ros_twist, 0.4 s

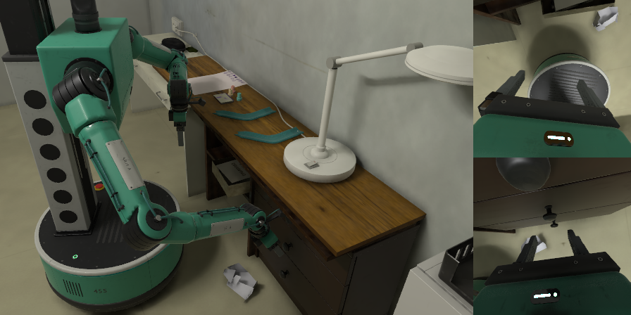R 629 -285 68, 45 21 -87, 41 -91 -1, 64. L 302 170 263, 0 0 -100, 0 -100 0, 110. Camera 401 -1255 1080, 8 83 -55, 100 -8 2

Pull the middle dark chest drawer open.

right_twist: {linear: {x: 0.029, y: 0.011, z: -0.010}, angular: {x: 0.00, y: 0.00, z: 0.00}}
right_gripper: {position: 0.064}
left_twist: {linear: {x: 0.000, y: 0.000, z: 0.000}, angular: {x: 0.00, y: 0.00, z: 0.00}}
left_gripper: {position: 0.110}
